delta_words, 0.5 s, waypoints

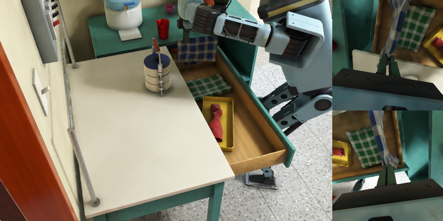R 216 908 1508, -14 99 -5, -28 0 96, 2. L 71 905 1466, -3 100 -1, 29 0 -96, 8. Base. Camera 1145, -2 69 72, 100 3 0

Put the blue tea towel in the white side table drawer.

R down 93 away 8 tipaway 13 cw 2 tipleft 6 open 1 L left 2 down 93 away 8 tipaway 13 cw 1 tipleft 6 close 2 B500500500
